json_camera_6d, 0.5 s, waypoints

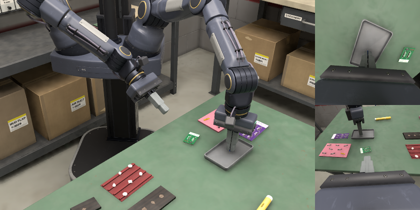R 21 14 1109, 66 73 -16, -63 42 -65, 0. L 220 122 1044, 0 84 54, -88 -26 40, 1. Camera 689, 0 -84 -54
{"right": {"position": [0.021, 0.014, 1.109], "rotation": [0.415, -0.531, -0.739, -0.627, 0.422, -0.655], "gripper": 0.000}, "left": {"position": [0.220, 0.122, 1.044], "rotation": [-0.476, 0.476, -0.739, -0.879, -0.260, 0.399], "gripper": 0.001}}

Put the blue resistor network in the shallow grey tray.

{"right": {"position": [0.021, 0.014, 1.109], "rotation": [0.414, -0.532, -0.739, -0.627, 0.422, -0.655], "gripper": 0.016}, "left": {"position": [0.220, 0.121, 1.043], "rotation": [-0.476, 0.476, -0.739, -0.879, -0.260, 0.399], "gripper": 0.016}}
